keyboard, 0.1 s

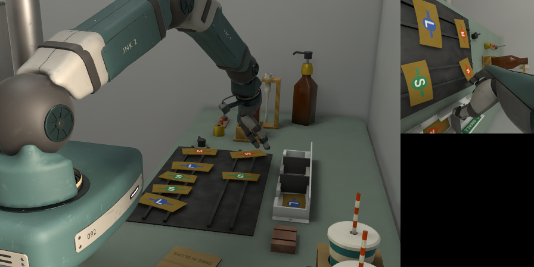R 162 452 1219, 48 86 -17, -22 31 93, 39, tips 15 9 125, 16 85 126, 6 43 72. Base. Camera 526, 0 33 95, 100 0 0

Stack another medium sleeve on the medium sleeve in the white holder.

> a7 f6 w22 i4 e3 j2 x2 thumb 0 1 0 index 0 -3 0
